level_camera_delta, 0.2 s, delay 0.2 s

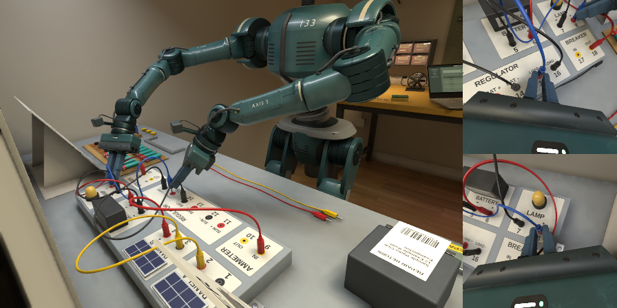R -366 331 682, -19 79 -59, -95 0 30, 12. L -166 326 612, -66 75 -3, -5 -1 100, 10. Base. Camera 397, -3 39 92, 100 7 0

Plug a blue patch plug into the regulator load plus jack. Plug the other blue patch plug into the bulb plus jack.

R500501500500500500488 L501502501500500503490
